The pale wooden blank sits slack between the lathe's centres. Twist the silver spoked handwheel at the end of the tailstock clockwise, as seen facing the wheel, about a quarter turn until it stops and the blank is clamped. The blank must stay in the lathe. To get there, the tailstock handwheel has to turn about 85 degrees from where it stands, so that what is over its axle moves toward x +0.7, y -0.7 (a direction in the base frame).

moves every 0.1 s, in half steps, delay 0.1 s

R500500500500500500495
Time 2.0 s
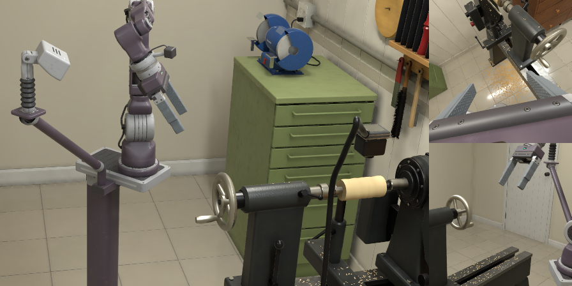C523 R490669686555583504500505400110e455613745

R500510489496498499500
R499524469489492495485
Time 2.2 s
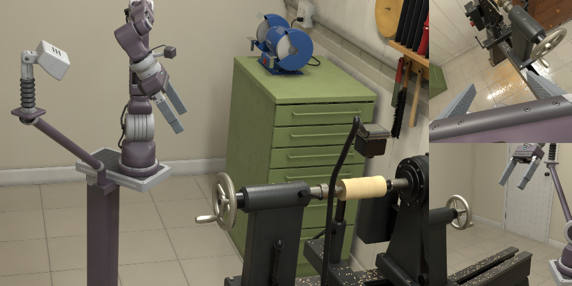C523 R490669686555583504500505400110e455613745

R500544445483488489500
R501562426477484486490
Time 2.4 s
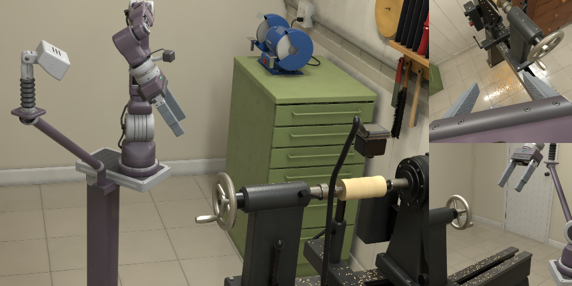C523 R490672682558582502503500400095e455612743

R504572415471480486500
R506576414470478485490
